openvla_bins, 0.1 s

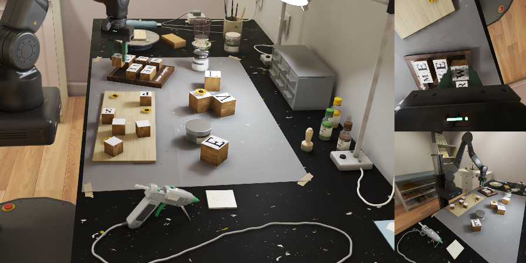R -292 -275 1823, -5 87 49, -97 -16 18, 37. Base. Camera 764, 5 -87 -49

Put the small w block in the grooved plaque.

128 133 131 129 126 132 63 128 128 128
